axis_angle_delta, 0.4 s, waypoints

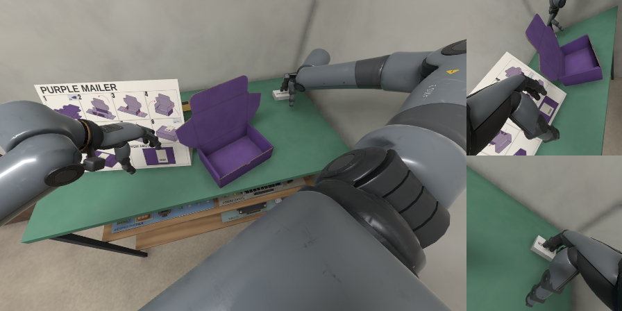R 522 -637 70, -2 0 -100, 87 -49 -2, 96, tips 16 -12 122, 29 103 124, 6 107 125, -18 108 121. L 469 8 174, 0 1 -100, -50 87 0, 74, tips 17 -1 124, 28 -92 125, 6 -92 125, -17 -92 121. Base. Head -35 55. Camera 109 -41 560, 47 -33 -82, -57 -82 0

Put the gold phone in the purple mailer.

right position: 0.0 -0.1 7.6; rotation: 0.33 -0.77 0.55 0.4; thumb: 0.0 0.0 0.0; index: 0.1 0.2 -0.1; middle: 0.0 0.0 0.0; ring: 0.0 0.0 0.0
left position: 0.0 0.0 7.4; gripper: 7.5; thumb: 0.0 0.0 0.0; index: 0.0 0.1 0.0; middle: 0.0 0.0 0.0; ring: 0.0 0.1 0.0
base: 0.0 0.0 0.0
